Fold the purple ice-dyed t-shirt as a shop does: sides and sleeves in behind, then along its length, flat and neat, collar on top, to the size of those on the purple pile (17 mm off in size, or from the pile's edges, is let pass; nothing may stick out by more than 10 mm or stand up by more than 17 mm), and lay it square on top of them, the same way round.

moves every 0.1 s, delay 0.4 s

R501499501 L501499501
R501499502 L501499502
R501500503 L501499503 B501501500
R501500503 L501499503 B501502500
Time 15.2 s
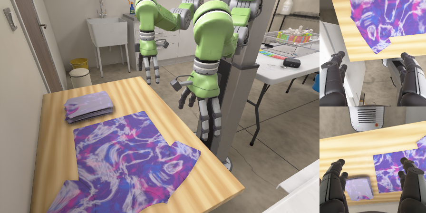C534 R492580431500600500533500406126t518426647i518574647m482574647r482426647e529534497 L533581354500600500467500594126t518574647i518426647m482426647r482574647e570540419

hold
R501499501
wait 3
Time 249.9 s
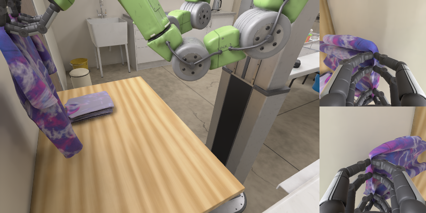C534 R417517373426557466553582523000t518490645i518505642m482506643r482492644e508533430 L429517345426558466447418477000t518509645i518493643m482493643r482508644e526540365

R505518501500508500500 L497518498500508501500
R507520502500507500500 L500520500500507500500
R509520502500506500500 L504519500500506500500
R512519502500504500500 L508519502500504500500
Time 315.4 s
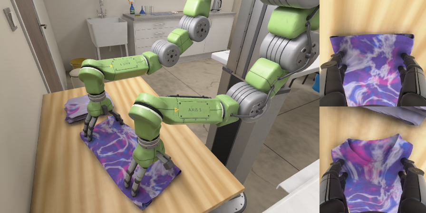C534 R447626392500600500573500568126t519425646i518574647m482574647r482426647e510558435 L498626337500600500427500432126t518574646i518426646m482426646r482574646e571571363

R501499500500499500500 L501500501
R500500497500496500500 L506500504499497500500
R498500495500494501500 L511500507499493500500
R497499493500492501500 L513500508500492500500m500500501
R498499493500491500500 L512500509500492500500
R498500493500491500500 L512500510500491500500
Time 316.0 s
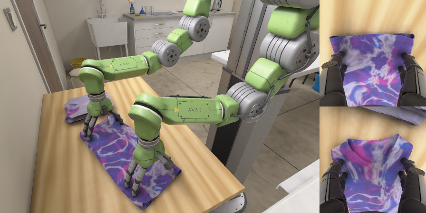C534 R447626392500600500573500569126t519425646i518574646m482574647r482426647e510558435 L498626337500600500427500432126t519574646i518426647m482426646r482574646e571571363

R498500493500492500500m500501500 L512500511500491500500
R498500493500492500500 L511500511500491500500
R497499492500491500500i500500501 L511500511500491500500
R497500493500491500500m500499500 L510500511500492501500
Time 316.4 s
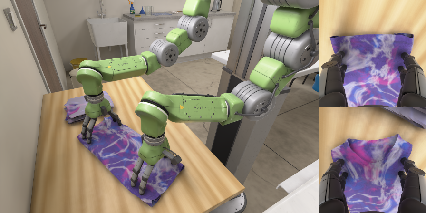C534 R446626389500600500565500576126t519425646i518574646m482574647r482426647e509557434 L503626340500600500435500424126t519574646i518426647m482426647r482574646e576571364

R498499493499492501500 L510501511500492501500
R498500493499492501500i500499500 L509500512500491500500m500500499
R498499492500491500500 L508500513500491500500
R497499492500491500500 L507500512500492500500
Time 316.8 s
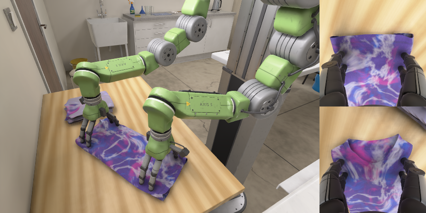C534 R444626386500600500555500583126t519425646i518574646m482575646r482426647e506556431 L507626345500600500445500416126t519574646i518426647m482426647r482574646e581570366

R497500492500492500500 L506500512500492500500
R498500493500492500500 L506500512500491500500i500500499
R497499493500491500500 L506500513500491500500
R498500493500492500500 L505500513500492500500
